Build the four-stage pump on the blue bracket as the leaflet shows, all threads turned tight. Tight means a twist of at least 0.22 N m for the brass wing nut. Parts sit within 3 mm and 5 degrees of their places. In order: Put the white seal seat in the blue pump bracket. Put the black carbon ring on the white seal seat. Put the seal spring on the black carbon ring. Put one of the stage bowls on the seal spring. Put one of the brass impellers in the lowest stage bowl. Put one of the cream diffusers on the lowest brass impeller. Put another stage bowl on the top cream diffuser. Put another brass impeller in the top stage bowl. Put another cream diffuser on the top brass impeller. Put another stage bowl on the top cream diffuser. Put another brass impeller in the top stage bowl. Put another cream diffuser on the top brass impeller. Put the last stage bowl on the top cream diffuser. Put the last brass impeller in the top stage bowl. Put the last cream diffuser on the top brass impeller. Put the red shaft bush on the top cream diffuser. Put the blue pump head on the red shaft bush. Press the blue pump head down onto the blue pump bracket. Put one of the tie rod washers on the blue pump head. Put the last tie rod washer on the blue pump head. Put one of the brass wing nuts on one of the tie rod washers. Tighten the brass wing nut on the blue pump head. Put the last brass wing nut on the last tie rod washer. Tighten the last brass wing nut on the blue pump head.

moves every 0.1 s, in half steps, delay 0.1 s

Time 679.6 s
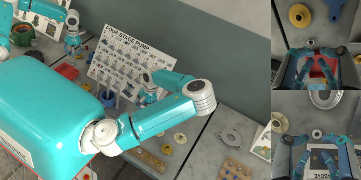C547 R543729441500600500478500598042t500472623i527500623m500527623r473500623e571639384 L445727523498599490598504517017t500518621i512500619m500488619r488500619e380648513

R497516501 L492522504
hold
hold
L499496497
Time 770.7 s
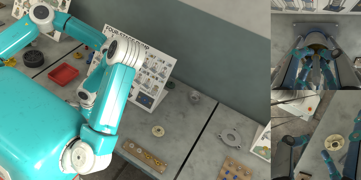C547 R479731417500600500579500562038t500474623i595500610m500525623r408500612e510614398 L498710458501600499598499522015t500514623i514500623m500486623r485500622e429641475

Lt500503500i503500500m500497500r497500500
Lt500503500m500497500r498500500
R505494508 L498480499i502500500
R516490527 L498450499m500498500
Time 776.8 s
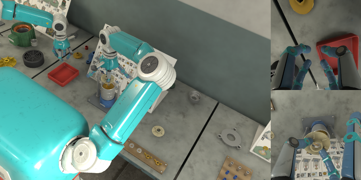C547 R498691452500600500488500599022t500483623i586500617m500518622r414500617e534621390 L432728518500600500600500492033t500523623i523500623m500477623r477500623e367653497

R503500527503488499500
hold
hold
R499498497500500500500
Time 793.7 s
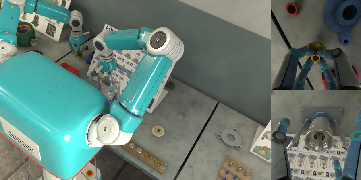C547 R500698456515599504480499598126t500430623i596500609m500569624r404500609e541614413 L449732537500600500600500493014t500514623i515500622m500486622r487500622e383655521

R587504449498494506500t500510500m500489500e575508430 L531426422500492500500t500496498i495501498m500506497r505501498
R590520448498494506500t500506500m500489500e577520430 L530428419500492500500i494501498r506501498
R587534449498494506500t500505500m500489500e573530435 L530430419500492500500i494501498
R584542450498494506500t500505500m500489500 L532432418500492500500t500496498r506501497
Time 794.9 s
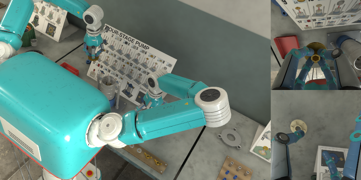C547 R549720427503600501468500595053t500462624i596500609m500528624r404500609e577633370 L478693488501600501599499510014t500514622i514500622m500487622r487500622e408631511

R543528475499496502500t500502499m500495498 L560460418500492500500
R537526475t500504498i498500501m500491497r502500502 L555470414500492500500
R531524479499498502500t500502499i500500499m500498499r500500499 L546486415500494500500e565480451
R525522484t500506499i499500500m500496499r501500501 L539500418498494499500e558486453
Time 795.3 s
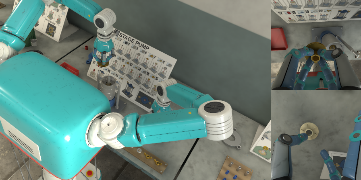C547 R558726422501600500466500594038t500470622i594500610m500522622r404500609e580638362 L491686470500600501599500516014t500514622i514500622m500487622r487500622e425626502

R519520488t500506499i499500501m500495498r504500503e502506494 L529508434498494499500
R514516490500500500500i497500502r505500504 L522508453
R507508494t500500501i505500496m500506502r497500497 L509504476501498498500
R501502496i505500496 L502500490
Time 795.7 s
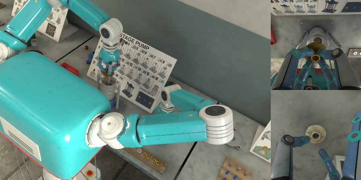C547 R562731419500600500465500594029t500476622i591500613m500519621r408500612e580640360 L497688457500600500598500519014t500514622i514500622m500487622r487500622e436623493

hold
Ri502500498
L500498500
hold
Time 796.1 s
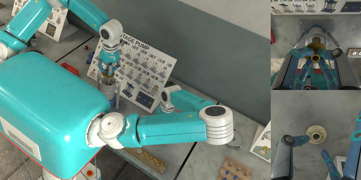C547 R562731419500600500465500594038t500474623i595500609m500525623r404500608e580640360 L497688457501600500598499520014t500514622i514500622m500487622r487500622e436623493

hold
L500498500i494501497r505501497
Li494501497r505501497
Li494501497r505501497
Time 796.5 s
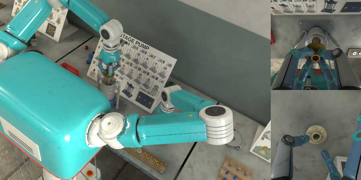C547 R562731419500600500465500594038t500474623i596500609m500526623r403500608e580640360 L497689457501600500598499520014t500514622i514500622m500487622r487500622e436623493

L498498499i494501497r506501497
Li494501497r506501497
L500502500i494501497r506501498
L503512499500498500500i494501497r506501498
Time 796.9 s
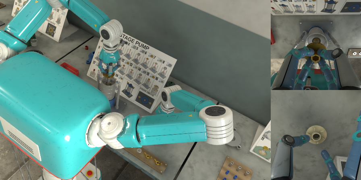C547 R562731419500600500465500594038t500474623i596500609m500526623r403500608e580640360 L497689457501600500598499520014t500514622i514500622m500487622r487500622e436624493

L501516498i494501497r506501497
L501514498i494501497r506501497
L499510497i494501497r506501497
L498510499i494501497r505501497
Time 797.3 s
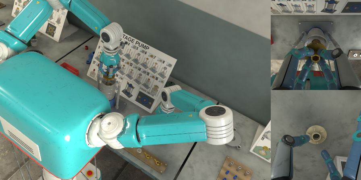C547 R562731419500600500465500594038t500474623i596500609m500526623r403500608e580640360 L498692457501600500598499520014t500514622i514500622m500487622r487500622e437625494

L498518499i494501497r505501497
L500528500i494501497r505501497
L501534498i494501497r505501498
L499536497i494501497r506501498
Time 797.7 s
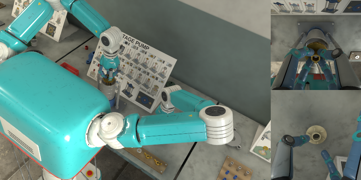C547 R562731419500600500465500594038t500474623i596500609m500526623r403500608e580640360 L498698458501600500598499521014t500514622i514500622m500487622r487500622e438627494

L498530499i494501497r506501498
L498522499i494501497r506501497
L499512497i494501497r506501497
Li494501498r506501498
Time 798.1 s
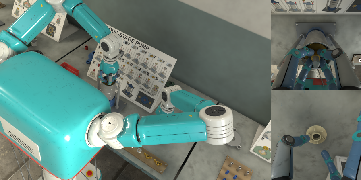C547 R562731419500600500465500594038t500474623i596500609m500526623r403500608e580640360 L498704458501600500598499520014t500514622i514500622m500487622r487500622e439630495

L498498499i494501498r505502498
Li494502497r505502497
Li494502497r506502497
Li494502497r506502497
Li494502498r505502498
Li494502498r505502498
L497496497i494502497r506502497
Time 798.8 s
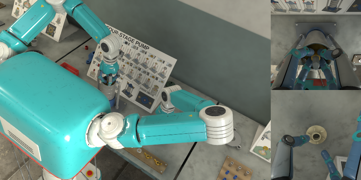C547 R562731419500600500465500594038t500474623i596500609m500526623r403500608e580640360 L498704458501600500598499520014t500514622i514500622m500487622r487500622e440630495

Li494502497r506502498
Lt500495498i494502497r506502498
Li494502497r505502498
R498502499 L498498499t500496498i495501498m500504498r504501498
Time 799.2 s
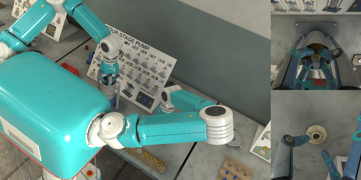C547 R562731419500600500465500594038t500474623i596500609m500526623r403500608e580640360 L498704457501600500598499521014t500514622i514500622m500487622r487500623e440630495

R498520499500498500500 Lt500499499i498500499m500501499r501500499
R498540499 L498500499t500501500i501500500m500499500r499500500
R498544499e511528517 Lt500502500i502500500m500498500r498500500
R498536499t500503500m500496500e510528512 Lt500503500i503500500m500497500r497500500
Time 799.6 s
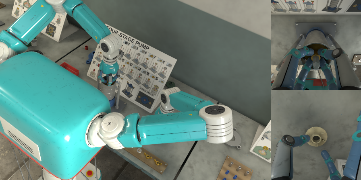C547 R562736419500600500464500593038t500474623i596500608m500526623r403500608e581642362 L498704458501600500598499520015t500515623i515500622m500486622r486500623e440630495

R498524499t500510500m500495500 L499500497502500501500
R498516499m500495500
R498508499t500504500m500495500 Lm500497501
R500502500t500503500m500495500 Li502500500r497500501
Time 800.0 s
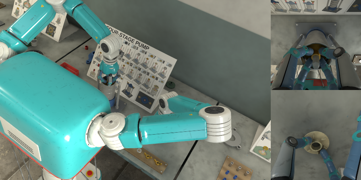C547 R562742419500600500464500593027t500482623i596500609m500522623r403500608e583646365 L498704457500600501598500521019t500518623i517500622m500485622r485500622e440630495

Rt500499500m500495500 Lm500496501r496500501
R501502498t500503499i499500501m500496498r502500502 Li503500501
Rt500505498i495500504m500495497r504500504 Lm500496501r496500501
Rt500506498m500494497r505500504 Lr496500501
R498496499i495500504r505500504 L498496499m500496502
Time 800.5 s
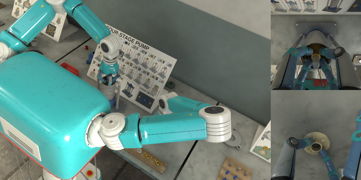C547 R562742419500600500464500593022t500483623i594500611m500519623r405500610e583646365 L498704457500600501598500521020t500518623i517500622m500484622r485500622e440630495

R492474504i495500504r505500504 L498470499m500495502r496500502
R481446510500502500500i495500504r505500504 L497440501t500504500i507500501m500491502r490500502
R463426519500504500500i494500504r505500504 L491416514t500505500i505500500m500494500r493500500
R449418528500504500500 L482412532m500497500r496500500
